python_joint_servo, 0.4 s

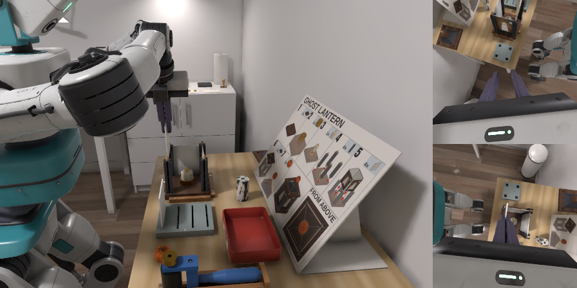R joints 105 38 -84 115 -71 76 -3, 387 -28 198, 5 39 -92, 99 -13 0, 2. L joints 82 74 -55 118 -69 92 -24, 390 253 204, 13 -39 -91, -95 -31 0, 36. Torso joints 291. Camera 353 -786 469, 21 89 -40, 97 -23 0
right.servo_j([1.831, 0.655, -1.460, 2.000, -1.245, 1.325, -0.059])
right.gripper.move(0.002)
left.servo_j([1.424, 1.289, -0.964, 2.057, -1.198, 1.612, -0.415])
left.gripper.move(0.036)
torso.move(0.291)

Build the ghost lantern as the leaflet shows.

right.servo_j([1.710, 0.674, -1.543, 2.066, -1.405, 1.219, -0.042])
right.gripper.move(0.000)
